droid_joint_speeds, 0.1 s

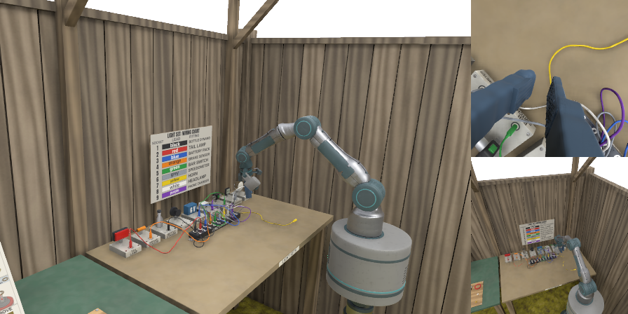R joints 1 44 81 -17 58 -17, 663 -71 951, -4 -24 -97, -44 88 -20, 20. Torso joints 188. Base. Camera -178 1619 1619, 47 -85 -23, -87 -49 5

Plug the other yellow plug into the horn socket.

[-0.12, -0.06, 0.31, -0.39, 0.19, -0.10, 0.62, 0.000, 0.000, 0.000, 0.00]
